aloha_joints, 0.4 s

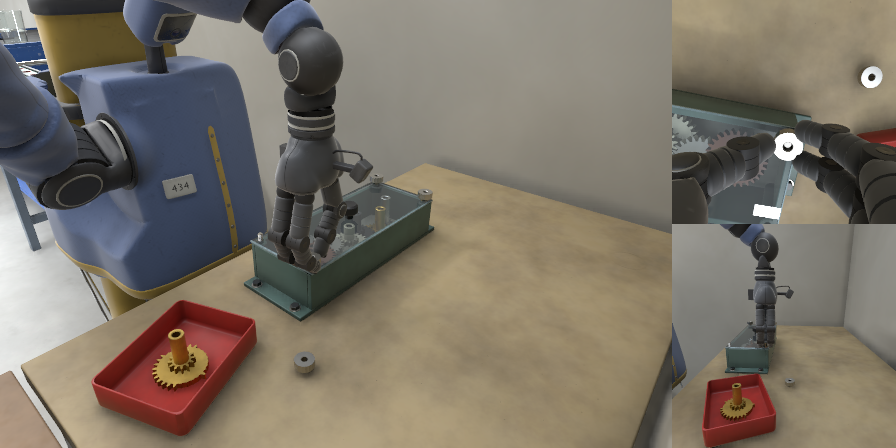R joints 149 26 -124 121 -61 42 -99, 594 -97 924, 0 -1 -100, 14 -99 1, 15, tips 0 -19 176, 15 19 178, -15 19 178. Torso joints 353. Base. Camera 1000 -501 1283, -58 65 -48, 74 67 0
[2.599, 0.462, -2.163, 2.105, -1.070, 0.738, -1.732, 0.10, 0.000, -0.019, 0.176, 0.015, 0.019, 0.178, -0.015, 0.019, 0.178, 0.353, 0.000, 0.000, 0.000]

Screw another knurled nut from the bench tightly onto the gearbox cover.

[2.551, 0.485, -2.099, 2.096, -1.144, 0.723, -0.944, 0.01, 0.000, 0.005, 0.165, 0.015, -0.002, 0.169, -0.015, -0.001, 0.170, 0.354, 0.000, 0.000, 0.000]
